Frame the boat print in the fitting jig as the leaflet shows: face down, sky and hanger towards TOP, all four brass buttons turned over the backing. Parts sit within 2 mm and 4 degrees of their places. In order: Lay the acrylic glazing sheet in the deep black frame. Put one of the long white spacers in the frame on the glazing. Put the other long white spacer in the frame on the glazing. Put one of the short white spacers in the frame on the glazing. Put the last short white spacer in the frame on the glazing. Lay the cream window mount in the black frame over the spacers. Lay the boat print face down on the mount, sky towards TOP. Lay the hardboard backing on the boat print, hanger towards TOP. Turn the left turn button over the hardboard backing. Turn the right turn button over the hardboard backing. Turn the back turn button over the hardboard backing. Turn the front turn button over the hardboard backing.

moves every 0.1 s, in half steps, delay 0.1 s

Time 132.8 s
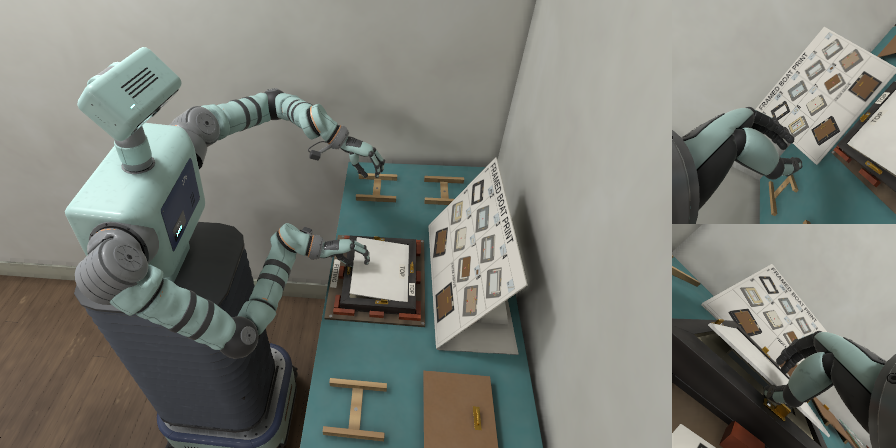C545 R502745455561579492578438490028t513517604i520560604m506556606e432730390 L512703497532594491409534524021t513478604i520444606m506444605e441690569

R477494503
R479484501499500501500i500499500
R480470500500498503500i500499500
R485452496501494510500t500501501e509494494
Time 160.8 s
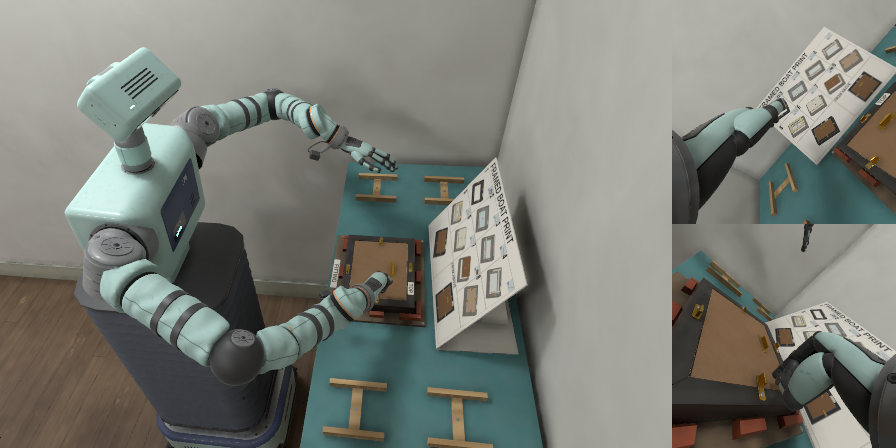C545 R516744430528591532560458568000t518537568i515540604m505537563e447682350 L512703497532594491409534524002t547424571i515409603m503410605e440690569

Lt476532497i500536499m502535461
Lt482522495m501508479
Lt489512498i500504499m500501493
Lt495503497i500503499m500500497
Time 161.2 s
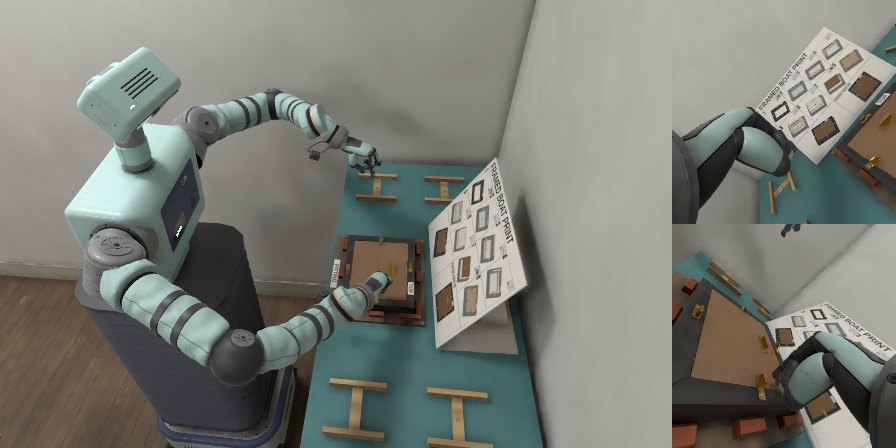C545 R516744430528591532560458568000t518537568i515540604m505537563e447682350 L512703497532594491409534525000t522459571i514456606m505463565e440690569

R493496496500506500500 L502504493499506499500t498502498
R483492488500516500500 L510516482499514499500t499501499
R472488480499528501500 L523532466500524497500t499501499
R461484471499540504500 L535548450499536496500t499501499
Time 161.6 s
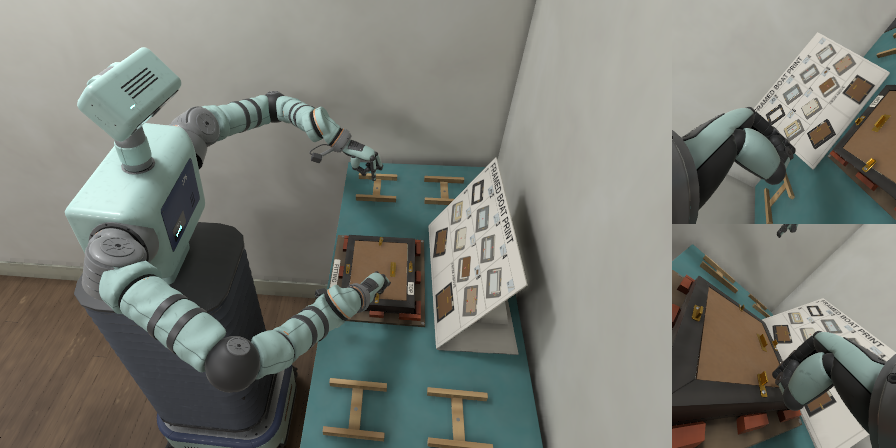C545 R513743428530591529566458562000t518537568i515540604m505537563e445683348 L514706494532594488411534531000t519462569i514459605m505463563e441691568

R454480467499548504500 L540556441499544496500
R452480465499552501500 L545560440499546496500
R452480465499552501500e475530486 L545562440497546497500
R452480465497552503500 L545560440496546496500
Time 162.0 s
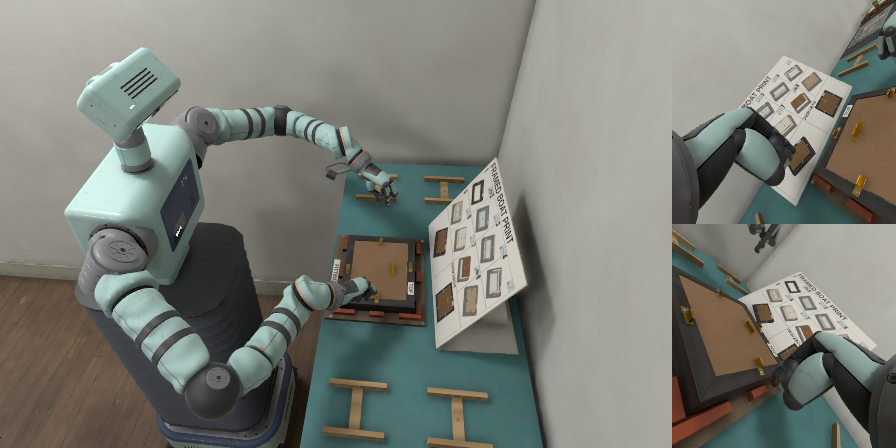C545 R504740420536592516585461535000t518537568i515540604m505537563e436692341 L523719481528593477427536558000t518463568i514459605m505463563e446699561

R452480465499552504500 L546560441496546496500
R452480465499552504500 L546560441497546497500
R454480464499552504500 L547560440497546497500
R455480465499552504500e497544523 L547558440494546497500
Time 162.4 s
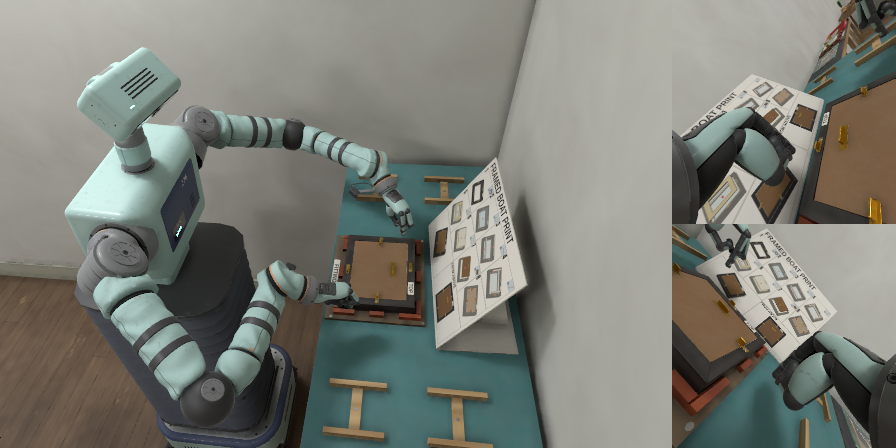C545 R494735412536593501593464499000t518537568i515540604m505537563e432698340 L533733468520592467452539578000t518463568i514459605m505463563e455703547

R461484471497544503500e497544525 L538550444494540497500
R471488481499532501500e495540524 L523534458497528497500
R482492490499520501500 L512518475500516497500
R490496496499510501500 L503508489500508497500
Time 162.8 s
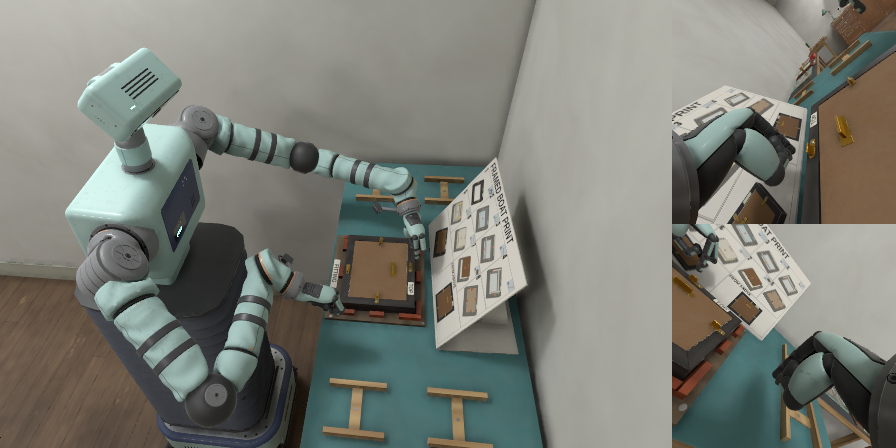C545 R487733406533594491590466473000t518537568i515540604m505537563e431707344 L541744457511591459474542587000t518463568i514459605m505463563e464706522

R494496500 L497502497500504500500
R496496501500502500500 L499496501
hold
L497496500
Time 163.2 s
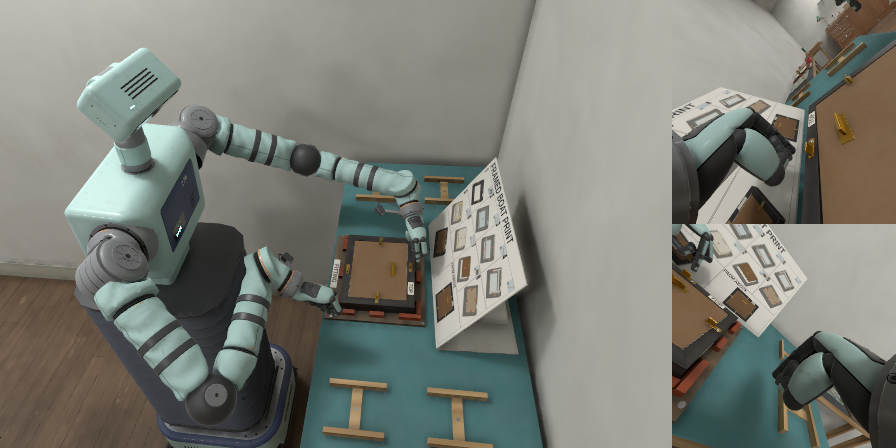C545 R486732405532594490589466470000t518537568i515540604m505537563e430710346 L541744456510591459477542588000t518463568i514459605m505463563e465704517

hold
L494502500
L491512503
L487514504500498497500
L479506504
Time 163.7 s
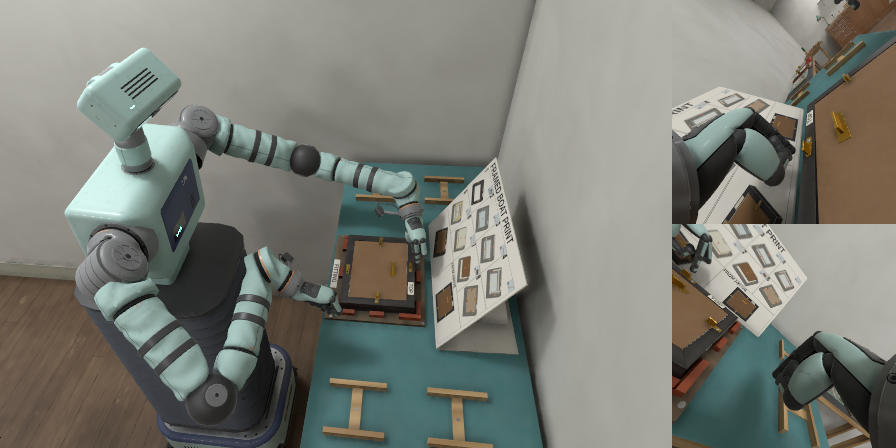C545 R486732405532594490589466470000t518537568i515540604m505537563e430710346 L541746456510591459477542588000t518463568i514459605m505463563e465705517

L472500502500492500500
L467496501501476501500
L468498495500466500500
L468498490499464499500i500502499
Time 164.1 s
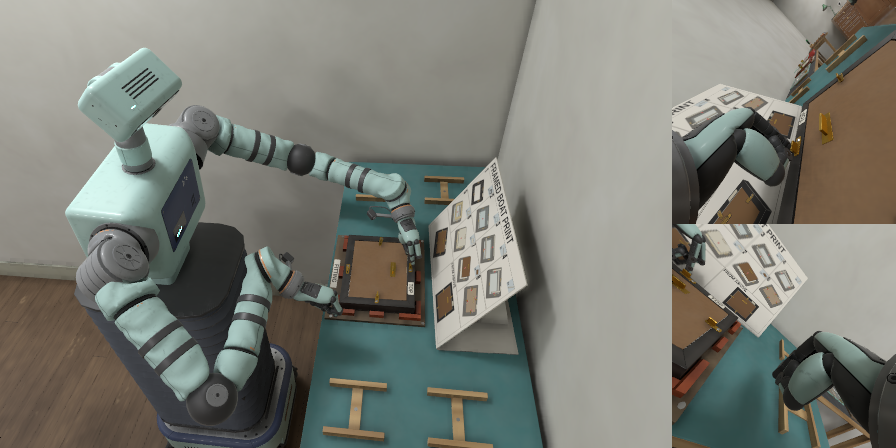C545 R486733405532594490589466470000t518537568i515540604m505537563e430710346 L537747457515591461468541585000t518463568i514456606m505463563e460710527

L472496485500464500500
L475498480499466501500i501503499e490504518
L479496476497466500500i501504499e483526497
L482496476499466499500i501506499
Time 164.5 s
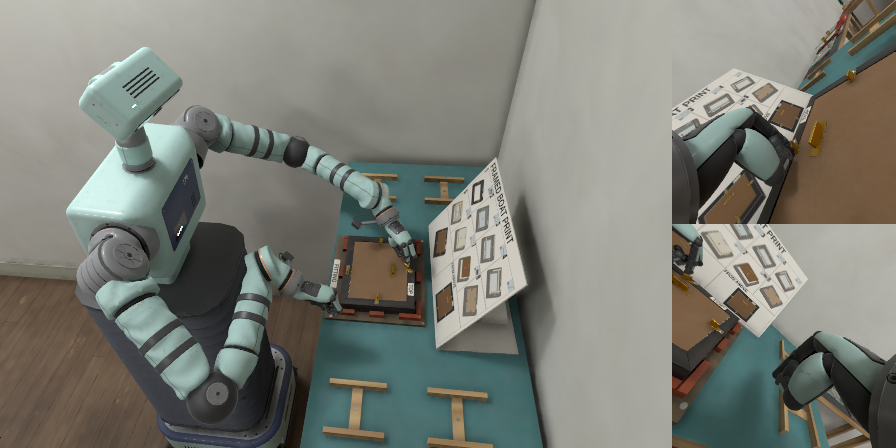C545 R486732406532594490589466470000t518537568i515540604m505537563e430710346 L533748456525591467446542573000t518463568i514455606m505463563e456711536

R497498497 L486496480500472500500i501505499
L489494483500486500500
L493494490i501505498
L497492503
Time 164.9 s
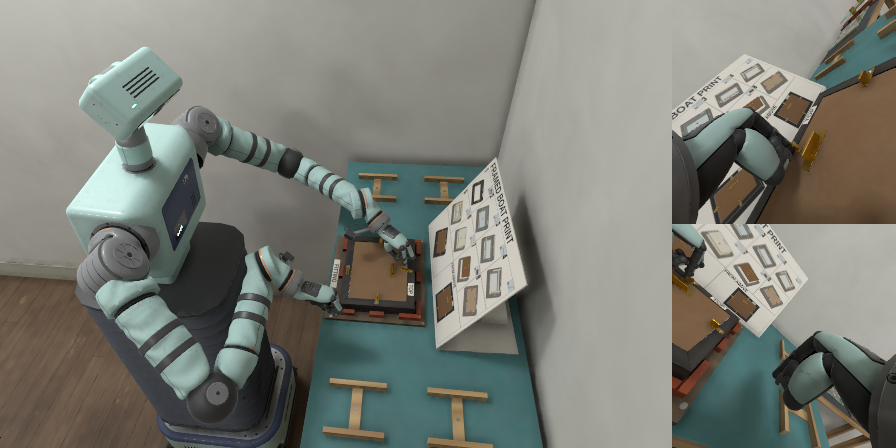C545 R486733406532594489589466470000t518537568i515540604m505537563e430710346 L532748454531591472433542561000t518463568i514459605m505463563e451719533

L498486510
L501476510
L486476505500506500500i500498501
L458484499500516500500i499497501
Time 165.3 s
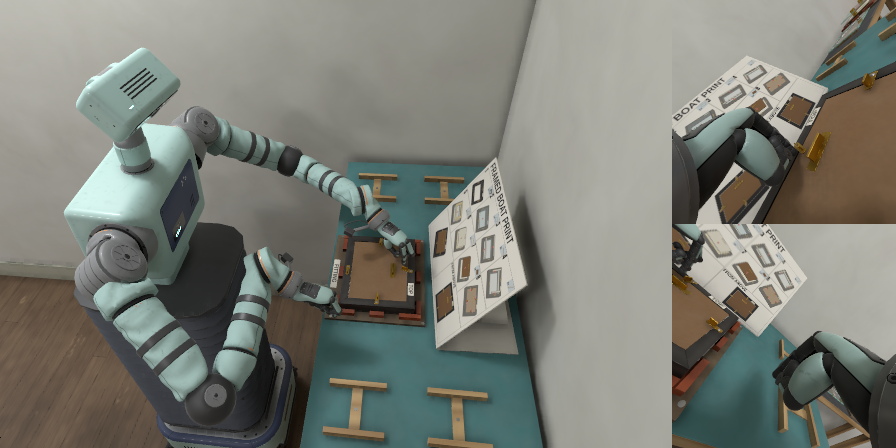C545 R485733405532594490589466470000t518537568i515540604m505537563e430710346 L532745455531591472433542561000t518463568i515463603m505463563e452717535

L434492498500526500500
L415492496500532500500
L408494494499536501500
L407496493499536501500i500501500
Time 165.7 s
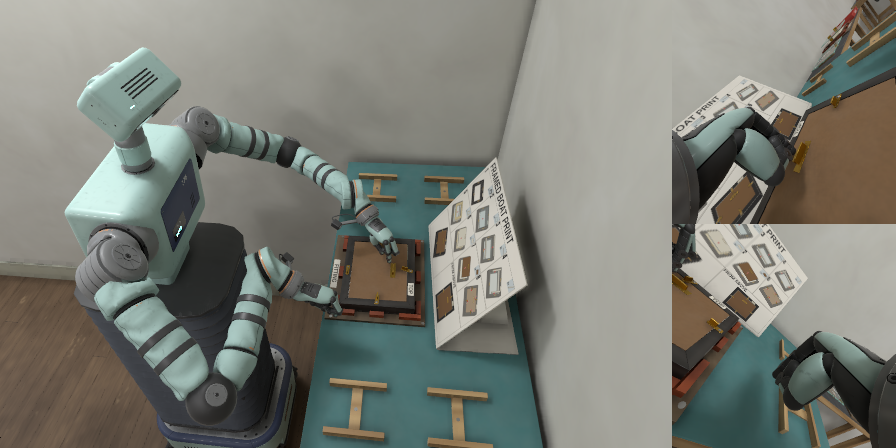C545 R486733405532594490589466470000t518537568i515540604m505537563e430710346 L519743455527591467445542572000t518463568i515460604m505463563e449715543

L407500493501536501500
L408504492501536501500i500501500
L419504492499532501500i500499500
L439504495499526501500
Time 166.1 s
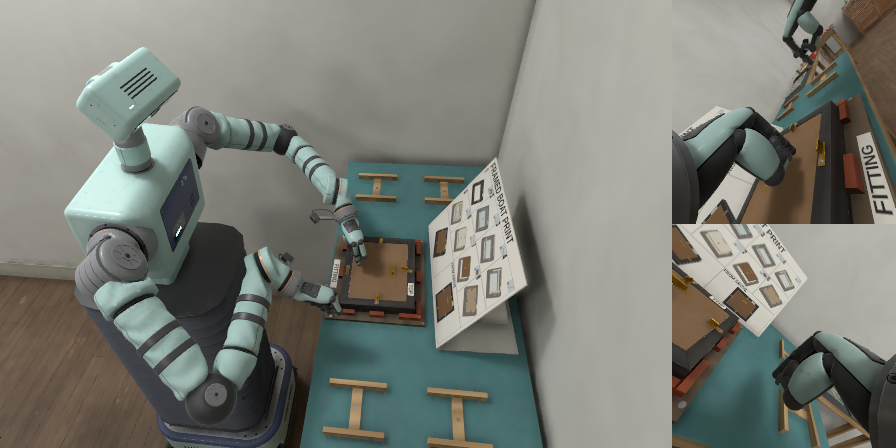C545 R486733405532594490589466470000t518537568i515540604m505537563e430710346 L499743453517591462466542584000t518463568i515461604m505463563e447710552

L462508498500516503500
L484518498
L503518497500502500500i500499500
L516508496
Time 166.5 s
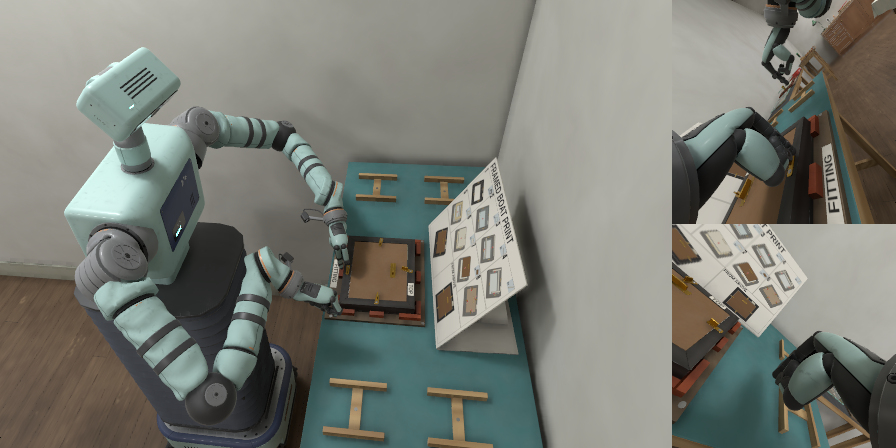C545 R486733405532594490589466470000t518537568i515540604m505537563e430710346 L490746452511591459476542587000t518463568i515462604m505463563e446709554

L521500499500490500500i500499500
L523498500500474500500i500499500
L520498503500462500500i500499500
L518496507500458500500
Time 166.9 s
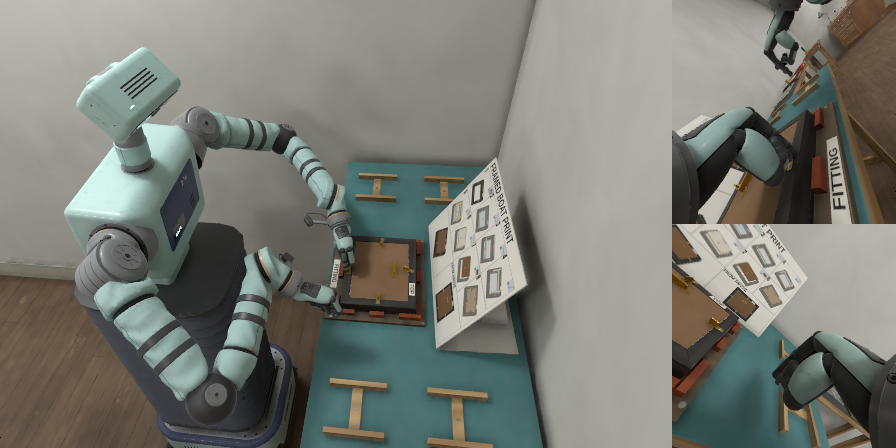C545 R486733405532594490589466470000t518537568i515540604m505537563e430710346 L494748452514591460469542585000t518464568i515464603m505463563e446711552

L514496512501458499500i499498501
L511498514500456497500i499497501
L508498517500456497500i499496501
L505498520501456499500i499496501
